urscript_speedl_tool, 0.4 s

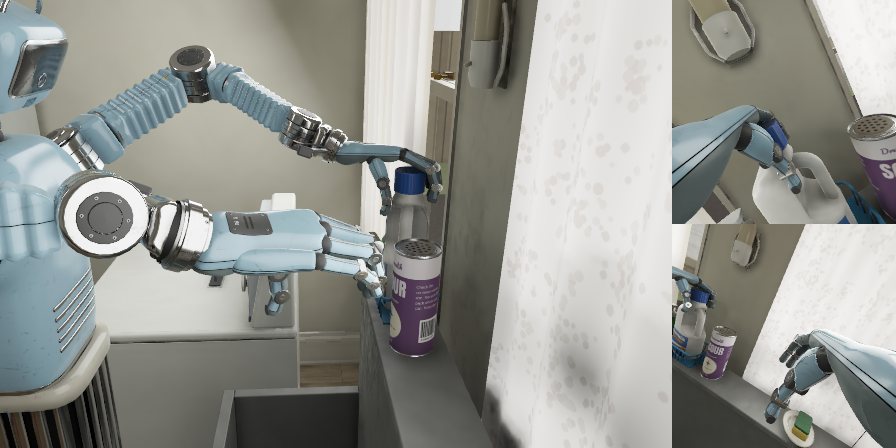R -18 273 525, 16 93 32, 94 -24 24, 86, tips 17 38 127, 25 141 127, 6 141 128, -11 141 122, -28 144 106. L 136 304 939, 28 93 -23, -95 31 6, 73, tips 17 -45 128, 25 -135 127, 7 -133 128, -12 -134 123, -28 -137 106. Camera 518, 0 35 94, 100 -1 0

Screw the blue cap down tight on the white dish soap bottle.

speedl(in_tool([0.000, 0.000, 0.000, 0.00, 0.00, 0.00]), a=5) # right
rq_move(51) # right
set_thumb([0.000, 0.000, 0.000]) # right
set_index([0.000, 0.000, 0.000]) # right
set_middle([0.000, 0.000, 0.000]) # right
set_ring([0.000, 0.000, 0.000]) # right
set_little([0.000, 0.000, 0.000]) # right
speedl(in_tool([0.000, 0.000, 0.000, 0.00, 0.00, 0.00]), a=5) # left
rq_move(108) # left
set_thumb([-0.002, -0.014, 0.000]) # left
set_index([0.000, -0.003, 0.000]) # left
set_middle([0.000, 0.016, 0.000]) # left
set_ring([0.000, 0.017, 0.000]) # left
set_little([0.000, 0.018, 0.000]) # left
